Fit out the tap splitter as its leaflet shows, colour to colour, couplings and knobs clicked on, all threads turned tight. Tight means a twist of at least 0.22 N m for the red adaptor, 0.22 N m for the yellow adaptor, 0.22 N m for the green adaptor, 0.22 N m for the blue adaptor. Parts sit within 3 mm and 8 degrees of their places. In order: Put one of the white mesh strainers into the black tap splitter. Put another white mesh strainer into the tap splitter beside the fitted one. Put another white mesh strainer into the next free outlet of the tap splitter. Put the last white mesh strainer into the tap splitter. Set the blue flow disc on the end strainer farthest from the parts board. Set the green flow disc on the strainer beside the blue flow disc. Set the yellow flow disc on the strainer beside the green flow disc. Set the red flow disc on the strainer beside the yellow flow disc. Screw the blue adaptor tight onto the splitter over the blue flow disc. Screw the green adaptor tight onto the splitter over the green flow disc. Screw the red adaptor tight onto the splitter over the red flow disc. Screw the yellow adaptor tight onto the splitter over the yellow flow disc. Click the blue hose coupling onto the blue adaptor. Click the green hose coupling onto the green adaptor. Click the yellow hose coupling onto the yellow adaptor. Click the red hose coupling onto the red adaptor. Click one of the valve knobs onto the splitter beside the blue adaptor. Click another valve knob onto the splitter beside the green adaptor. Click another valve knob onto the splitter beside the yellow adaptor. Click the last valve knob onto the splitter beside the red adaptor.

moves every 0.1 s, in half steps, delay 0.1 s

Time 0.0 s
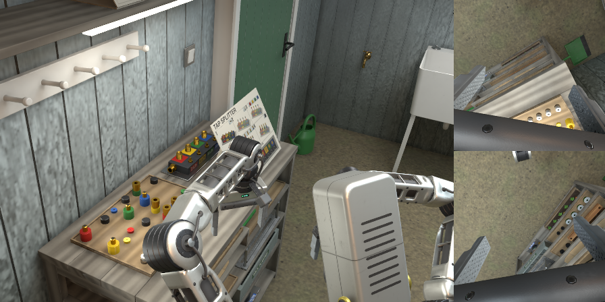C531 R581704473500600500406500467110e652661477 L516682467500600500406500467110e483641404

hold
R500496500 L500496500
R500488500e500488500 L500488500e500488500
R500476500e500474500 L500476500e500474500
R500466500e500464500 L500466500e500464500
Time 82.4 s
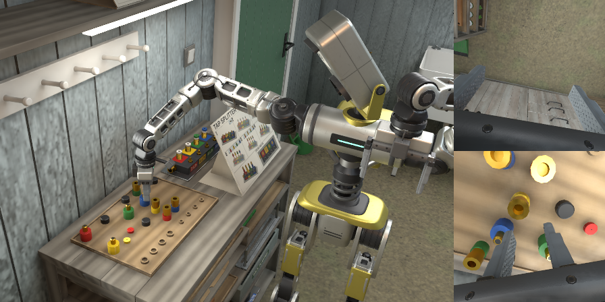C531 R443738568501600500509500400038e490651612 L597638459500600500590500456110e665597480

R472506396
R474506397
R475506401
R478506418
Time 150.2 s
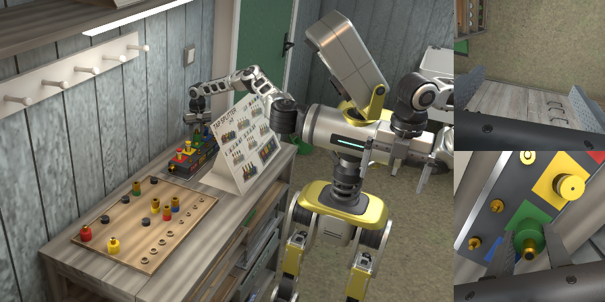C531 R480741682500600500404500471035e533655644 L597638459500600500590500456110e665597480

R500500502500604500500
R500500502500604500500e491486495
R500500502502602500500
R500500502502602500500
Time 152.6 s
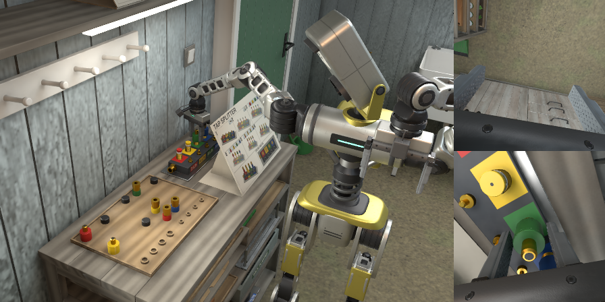C531 R480741682500600500419500559045e531652643 L597638459500600500590500456110e665597480

R500500500500398500500
R498500500500398500500
R500500500500398500500
R500500500500398500500
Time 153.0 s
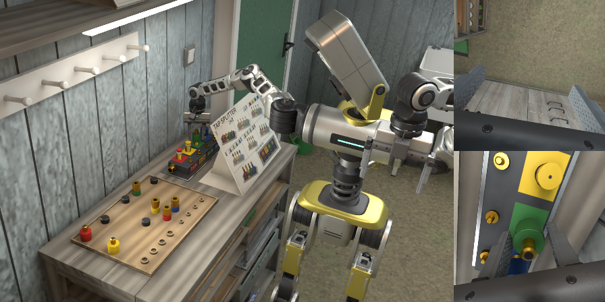C531 R480741682500600500401500485045e533654644 L597639459500600500590500456110e665597480

R500500500500398498500e502506500
R500500500500396498500
R500500500500396500500
R500500500500398500500
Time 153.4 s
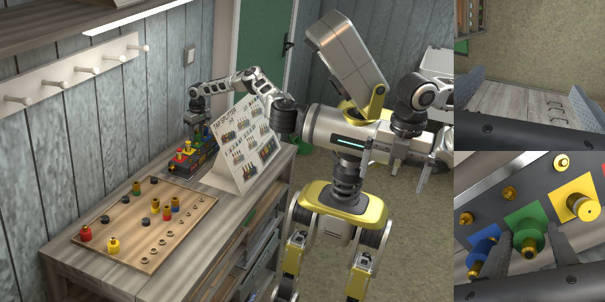C531 R480741682500600500433500426045e534656644 L597638459500600500590500456110e665597480

R500500500500398500500
R500500500500398500500e504504501
R500500500500398500500
R500500500500396500500
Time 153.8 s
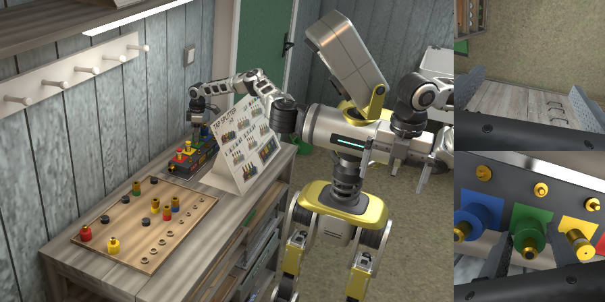C531 R480741682500600500504500400045e536658645 L597639459500600500590500456110e665597480

R500500500500398500500
R500500500500398500500
R500500500500396500500e500500500
R502500500500398500500
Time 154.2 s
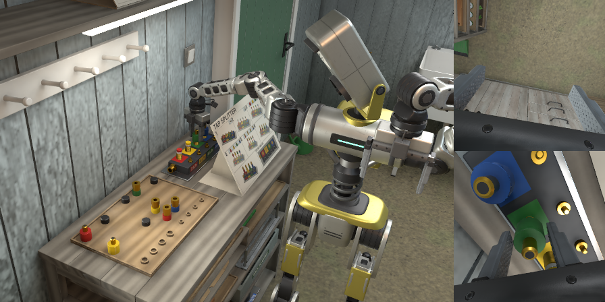C531 R480741682500600500579500439045e537661645 L597638459500600500590500456110e665597480

R500500500500422500500
R500500500500462500500
hold
hold
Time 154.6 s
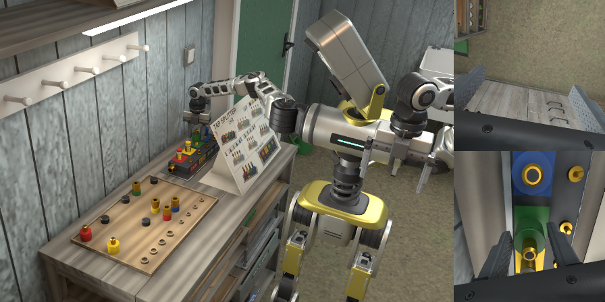C531 R480741682500600500598500481045e537661645 L597639459500600500590500456110e665597480

R500500500502500500481
hold
R500500500500500500500
hold
R500502500500524500500
